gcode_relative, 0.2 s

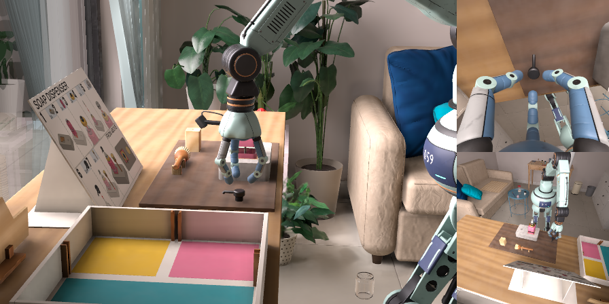R 552 14 69, 1 0 -100, -86 -51 -1, 39, tips 0 -28 147, 24 14 147, -24 14 147. Base. Camera 874 1455 537, -19 -94 -27, -98 20 1

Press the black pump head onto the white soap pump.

G91 G1 X-1.1 Y-0.4 Z-14.6 A0.0 B0.0 C-0.3 S39.2
